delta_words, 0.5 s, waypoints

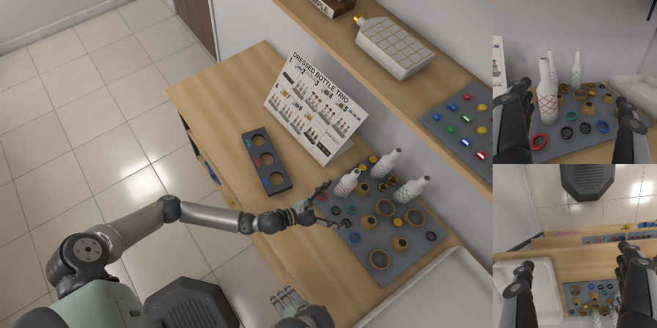R 107 843 -41, 0 100 0, -53 0 85, 126, tips 0 -75 145, 23 74 147, 0 74 147, -23 74 147. L 276 970 305, 96 9 28, 28 1 -96, 126, tips 0 76 145, 23 -74 147, 0 -74 147, -23 -74 147. Base. Camera 1155, -2 90 43, 100 3 0

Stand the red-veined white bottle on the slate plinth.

R away 1 tipaway 0 L left 12 down 37 away 49 tipnear 4 ccw 4 tipleft 10 close 20t500486500i500515500m500515500r500515500
